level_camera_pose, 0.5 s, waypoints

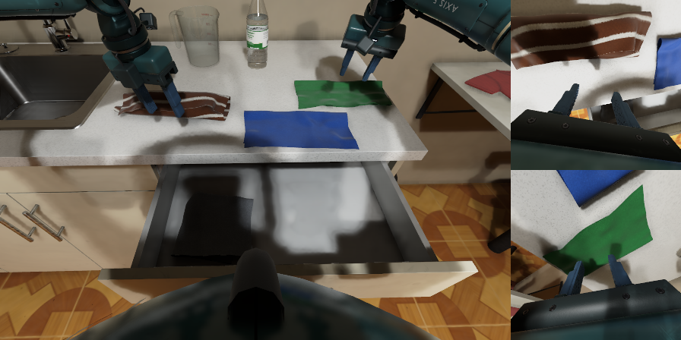R 244 280 575, 0 95 32, -95 -10 30, 45. L -189 287 431, 14 99 8, 93 -10 -35, 60. Base. Head 0 48. Camera 1268, 0 74 67, 100 0 0
R561570394500595532405490530045 L453572358514599508593490465060 B500500500 E500500

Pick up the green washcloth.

R560572397500594534400500501045
